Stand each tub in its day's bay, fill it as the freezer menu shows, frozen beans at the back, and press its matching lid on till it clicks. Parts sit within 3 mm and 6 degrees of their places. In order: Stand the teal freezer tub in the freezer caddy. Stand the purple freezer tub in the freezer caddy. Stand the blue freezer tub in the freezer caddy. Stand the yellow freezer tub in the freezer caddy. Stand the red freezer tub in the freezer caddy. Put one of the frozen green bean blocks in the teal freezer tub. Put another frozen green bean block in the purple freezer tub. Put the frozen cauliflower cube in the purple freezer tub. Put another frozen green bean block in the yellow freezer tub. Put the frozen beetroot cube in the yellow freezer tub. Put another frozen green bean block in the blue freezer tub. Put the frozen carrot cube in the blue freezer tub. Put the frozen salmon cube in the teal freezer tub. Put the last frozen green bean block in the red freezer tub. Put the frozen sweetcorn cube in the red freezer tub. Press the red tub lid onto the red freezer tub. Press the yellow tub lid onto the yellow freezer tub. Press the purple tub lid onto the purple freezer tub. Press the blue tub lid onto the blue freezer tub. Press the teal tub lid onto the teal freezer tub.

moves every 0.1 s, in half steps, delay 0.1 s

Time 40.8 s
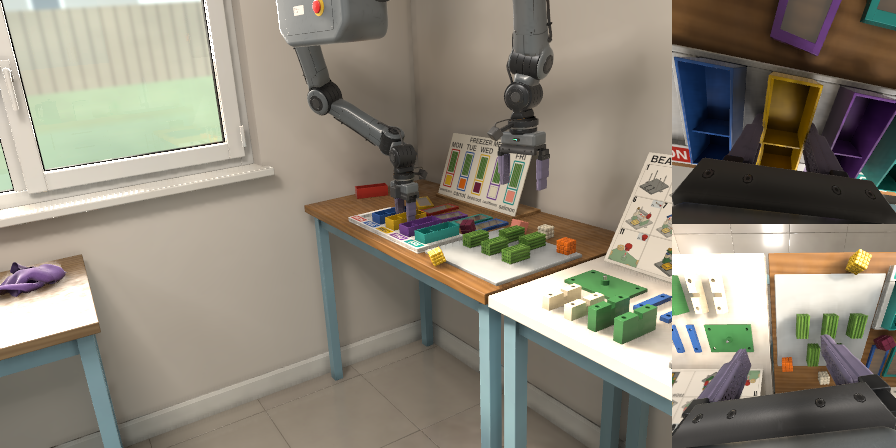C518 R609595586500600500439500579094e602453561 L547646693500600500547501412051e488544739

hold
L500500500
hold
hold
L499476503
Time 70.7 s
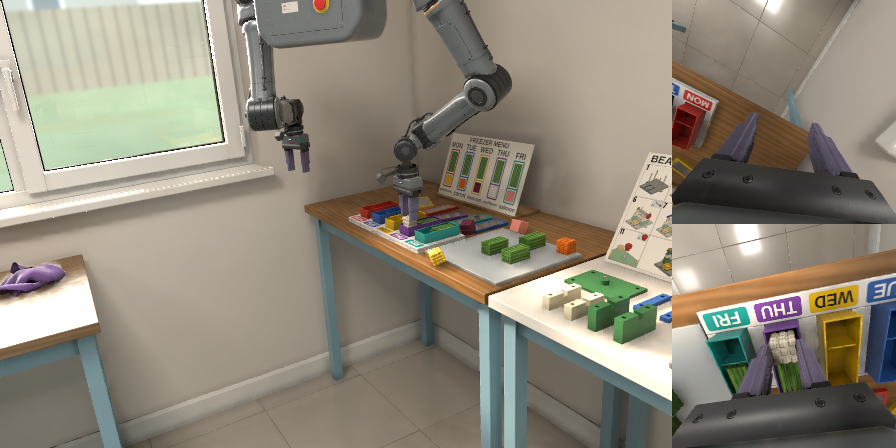C518 R547636670500600500454500589034e595536613 L458607747500600500426500568066e447544657

R500516500500500500513
R500506500
R500502500
hold
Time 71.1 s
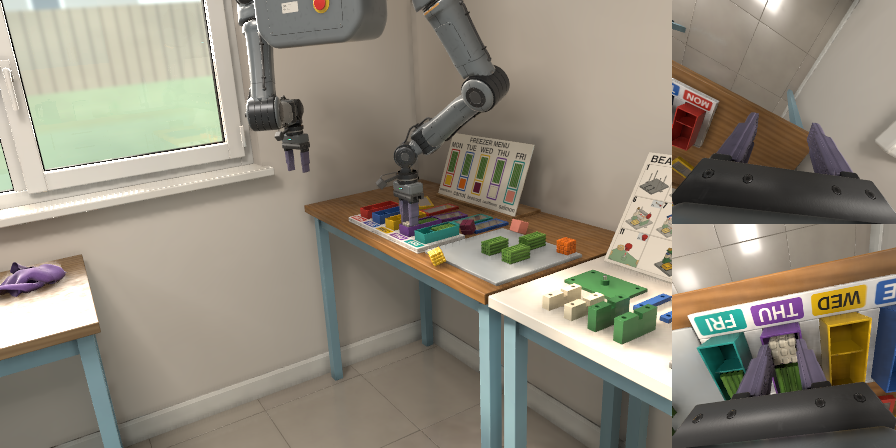C518 R547640670500600500454500589034e594536615 L458607747500600500426500568066e447543657

hold
hold
hold
hold
R508482492
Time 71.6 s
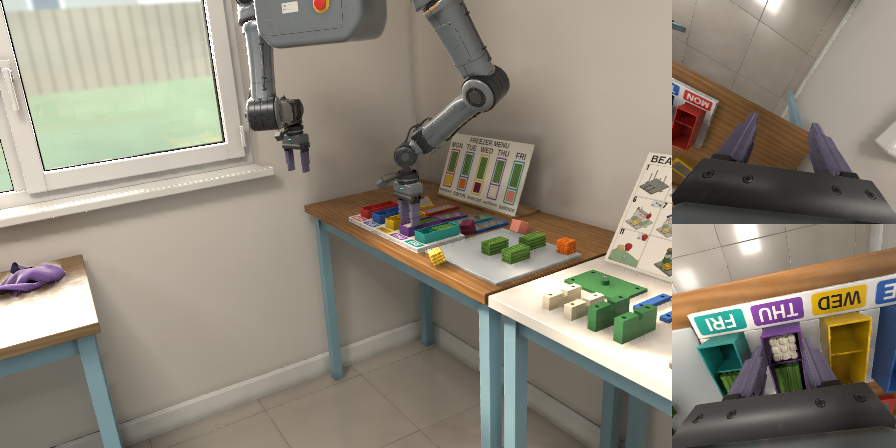C518 R548640670500600500454500589047e594536615 L458607747500600500426500568066e447543657

R522464478e528484476
R550466452e548468454
R574474430500500500507e560454436
R586486416e562442430
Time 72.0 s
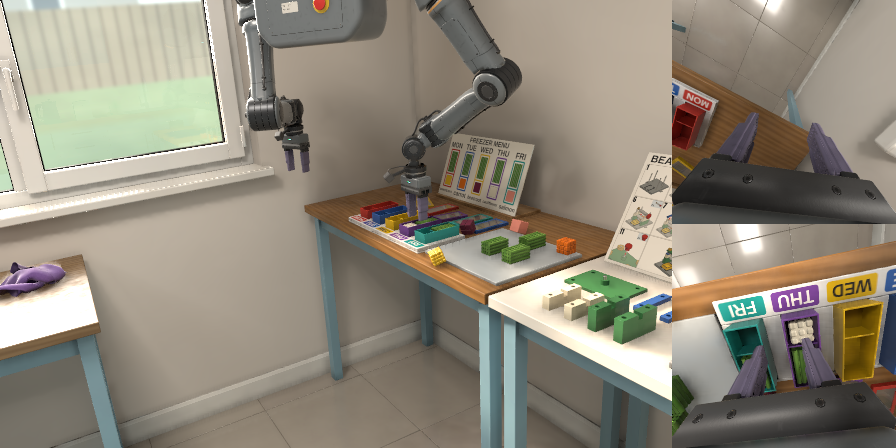C518 R555633663500600500454500589047e600533609 L458606747500600500426500568066e447544657

R588494414e558438434
R586498416e550436438
R586500416e542436442
R588502416e536436448
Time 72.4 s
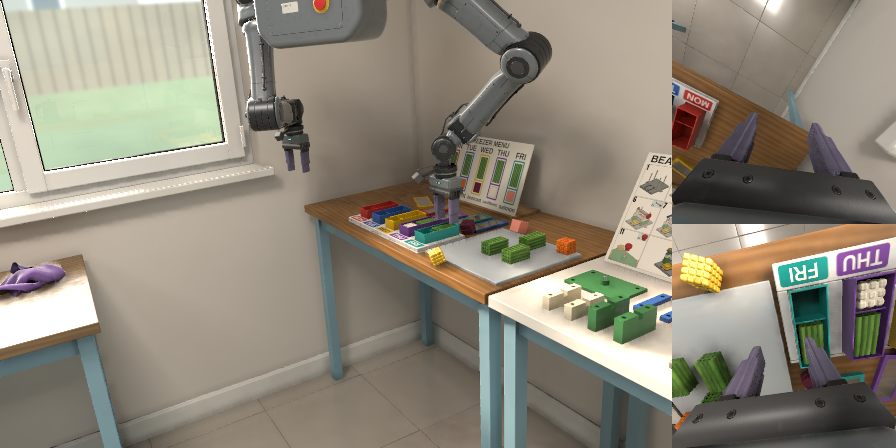C518 R575632644500600500454500589054e613519594 L458607747500600500426500568066e447544657

R586502418
R580504422
R572506430
R556512448
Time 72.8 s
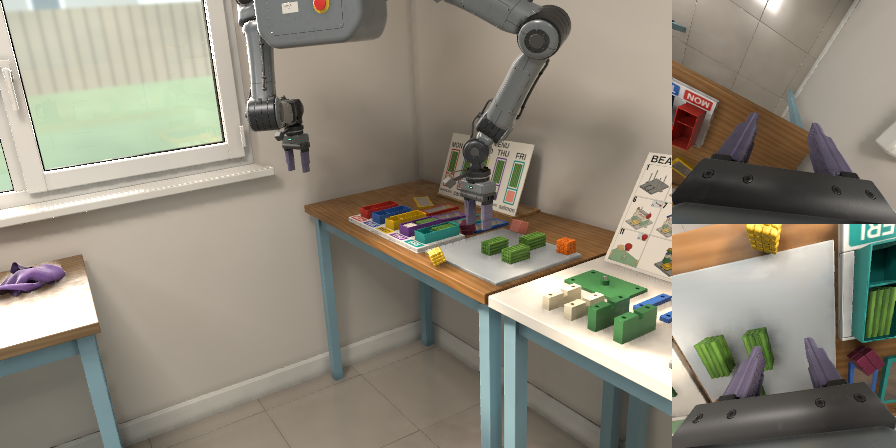C518 R595633624500600500454500589054e620503582 L458607747500600500426500568066e447544657

R538516464
R518512482
hold
hold
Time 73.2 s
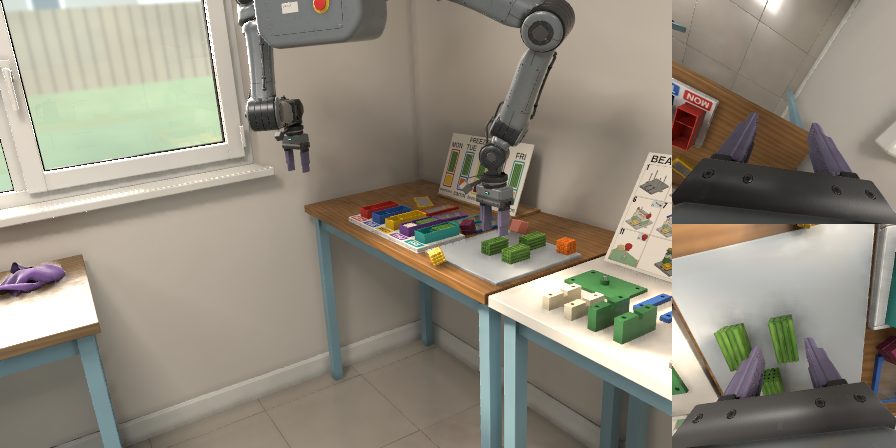C518 R601635620500600500454500589054e620502580 L458607747500600500426500568066e447544657

hold
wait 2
R500512500
R500524500
R498528500
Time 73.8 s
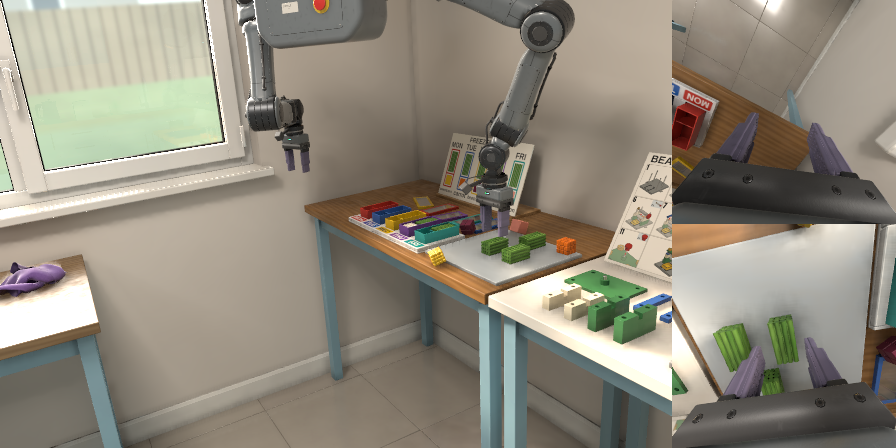C518 R601636620500600500454500589054e620503581 L458607747500600500426500568066e447544657

R500524500500498500476
R502516500
R500508500
R500502500
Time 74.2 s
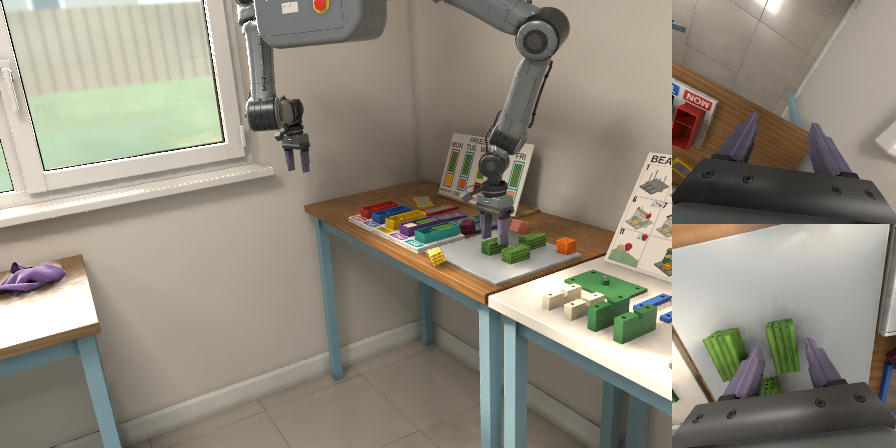C518 R601641620500600500453500588054e618507582 L458607747500600500426500568066e447544657

hold
hold
hold
hold
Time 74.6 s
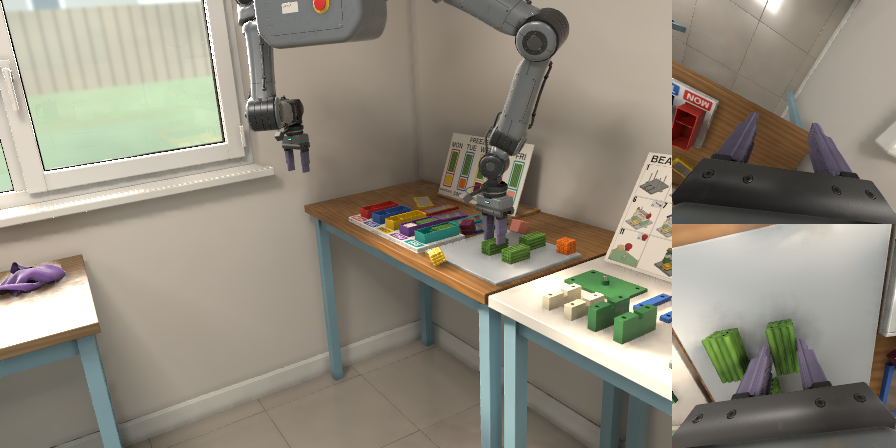C518 R601642620500600500453500588034e618507582 L458607747500600500426500568066e447544657

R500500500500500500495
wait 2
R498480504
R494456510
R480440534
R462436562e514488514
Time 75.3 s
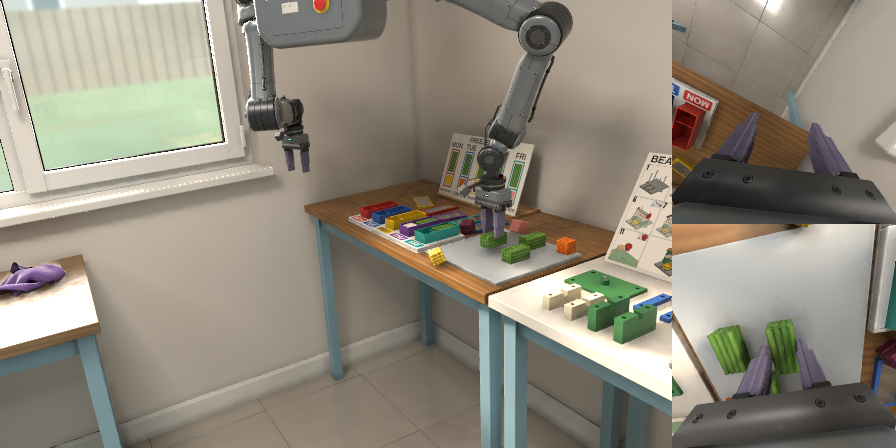C518 R599635621500600500453500588034e619504581 L458607747500600500426500568066e447544657

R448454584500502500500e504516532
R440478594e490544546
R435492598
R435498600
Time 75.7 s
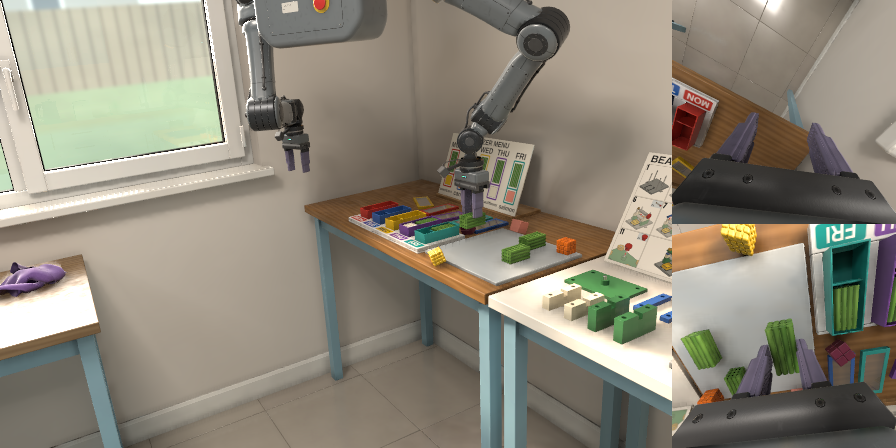C518 R587627640500600500454500589034e620507587 L458607747500600500426500568066e447543657

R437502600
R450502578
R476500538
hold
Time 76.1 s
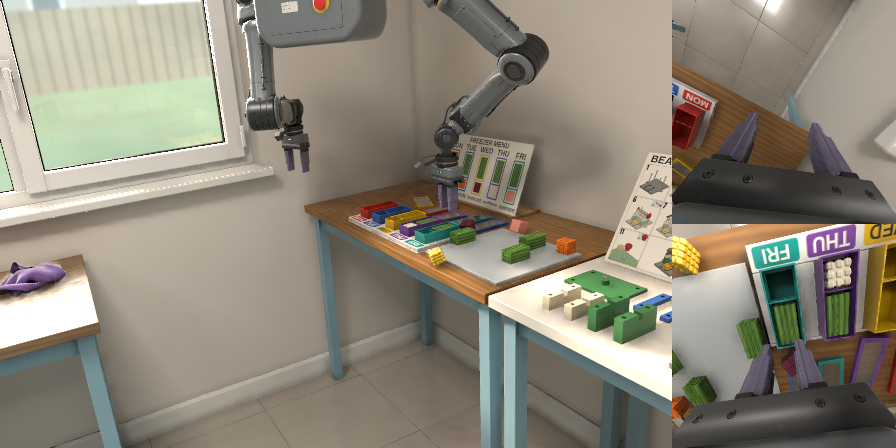C518 R575627659500600500454500589030e613520600 L458606747500600500426500568066e447543657

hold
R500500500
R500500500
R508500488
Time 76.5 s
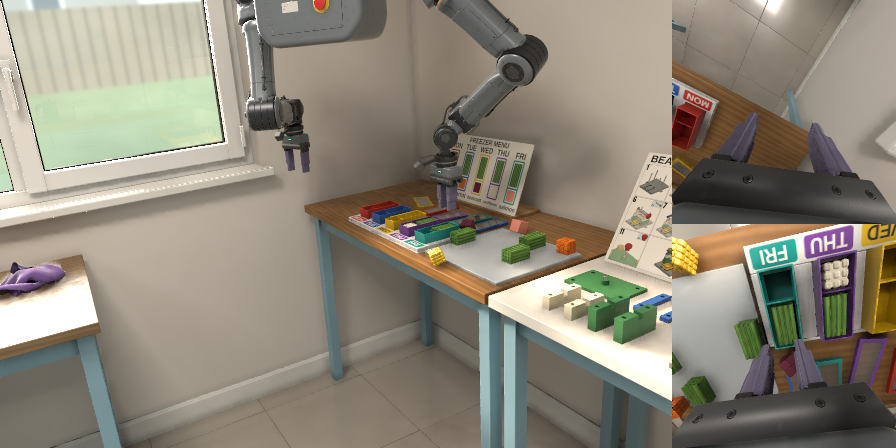C518 R575627659500600500454500589030e613521601 L458607747500600500426500568066e447543657

R518502470
R528512450
R534524436500500500524
R530532446
